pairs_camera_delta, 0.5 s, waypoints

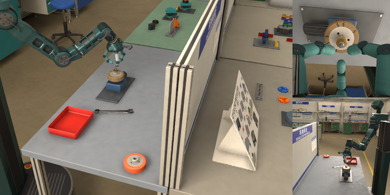R -180 -194 1898, -2 84 55, -69 39 -61, 28, tips 0 -22 136, 19 11 137, -19 11 136. Base. Camera 1059, 2 -83 -55

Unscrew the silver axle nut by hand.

position x=+0 y=+9 z=+5 rotation rx=+0.0 ry=+0.9 rz=+0.5 grip=-4 thumb thumb_x=+0 thumb_y=+2 thumb_z=-1 index index_x=-3 index_y=-2 index_z=-2 middle middle_x=+2 middle_y=-1 middle_z=-1 | base forward=+0 left=+0 turn_left=+0.0
